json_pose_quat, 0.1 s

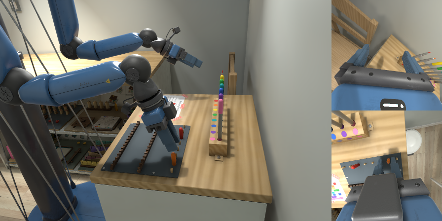R 542 -156 879, 34 0 -94, 0 -100 0, 24. L 550 309 950, 82 18 -54, 38 -88 29, 94. Base. Camera 676 -674 1273, -24 85 -48, 97 22 -9
{"right": {"position": [0.542, -0.156, 0.879], "rotation": [0.002, -0.985, -0.002, -0.173], "gripper": 0.024}, "left": {"position": [0.550, 0.309, 0.950], "rotation": [0.033, 0.843, 0.245, 0.477], "gripper": 0.094}, "base": [0.000, 0.000, 0.000]}

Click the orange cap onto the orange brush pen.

{"right": {"position": [0.541, -0.159, 0.870], "rotation": [0.000, -0.985, -0.002, -0.173]}, "left": {"position": [0.551, 0.309, 0.950]}}
